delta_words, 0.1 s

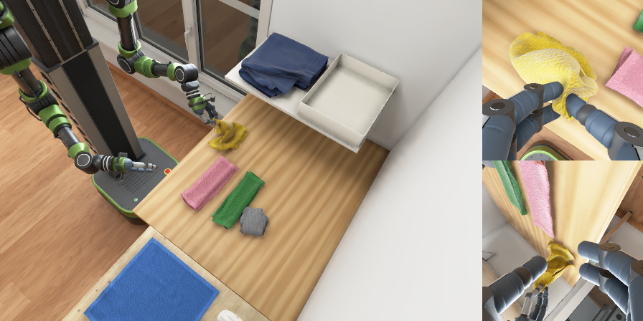R -317 1117 631, 81 54 22, -58 74 33, 29, tips 0 -23 145, 12 22 147, -12 23 146. L -69 1087 866, 53 85 -7, -14 0 -99, 0, tips 0 9 146, 12 -8 147, -12 -8 147. Base. Camera 1241, 4 85 52, 100 -5 0

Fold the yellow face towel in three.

R right 5 up 8 away 9 tipaway 8 cw 1 tipright 2 open 1t500500500i500500500m500500500 L left 2 up 41 near 8 cw 3t500484493i500513494m500513494 B500500500
